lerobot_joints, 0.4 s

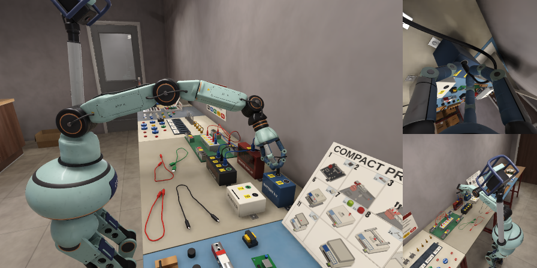R joints 13 61 40 -36 58 77, 703 -303 121, 17 -58 -80, 21 -77 60, 14, tips 0 -26 147, 8 2 144, -8 5 144. Torso joints 287. Base. Camera 235 -915 499, 25 91 -33, 96 -27 -1
{"j1.pos": 13.2, "j2.pos": 61.0, "j3.pos": 39.7, "j4.pos": -36.4, "j5.pos": 58.2, "j6.pos": 77.3, "grip.pos": 10, "thumb_x.pos": 0.0, "thumb_y.pos": -25.9, "thumb_z.pos": 146.9, "index_x.pos": 8.4, "index_y.pos": 2.4, "index_z.pos": 144.3, "middle_x.pos": -8.1, "middle_y.pos": 5.4, "middle_z.pos": 143.7, "t1.pos": 287.3, "forward.pos": 0.0, "left.pos": 0.0, "turn_left.pos": 0.0}

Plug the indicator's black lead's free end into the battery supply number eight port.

{"j1.pos": 13.3, "j2.pos": 62.5, "j3.pos": 39.0, "j4.pos": -36.1, "j5.pos": 57.9, "j6.pos": 77.2, "grip.pos": 0, "thumb_x.pos": 0.0, "thumb_y.pos": -26.1, "thumb_z.pos": 146.9, "index_x.pos": -4.8, "index_y.pos": -1.0, "index_z.pos": 137.8, "middle_x.pos": 4.2, "middle_y.pos": -2.0, "middle_z.pos": 136.9, "t1.pos": 286.8, "forward.pos": 0.1, "left.pos": 0.2, "turn_left.pos": 0.0}
